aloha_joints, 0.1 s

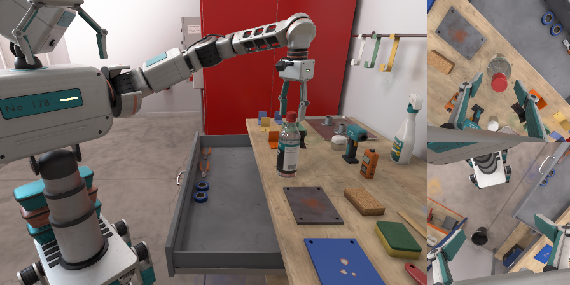R joints 143 1 -86 74 -90 134 -148, 340 45 607, 0 0 -100, 0 100 0, 144. L joints 126 50 -128 46 -111 123 -156, 591 638 398, 0 1 -100, -97 24 0, 73. Torso joints 297. Camera 1025 -132 650, -68 62 -39, 68 73 -3
[2.207, 0.874, -2.225, 0.801, -1.938, 2.142, -2.727, 0.51, 2.491, 0.026, -1.499, 1.296, -1.565, 2.344, -2.575, 1.00, 0.297]

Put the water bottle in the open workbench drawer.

[2.178, 0.880, -2.187, 0.758, -1.929, 2.162, -2.413, 0.65, 2.491, 0.024, -1.500, 1.295, -1.566, 2.344, -2.575, 1.00, 0.297]
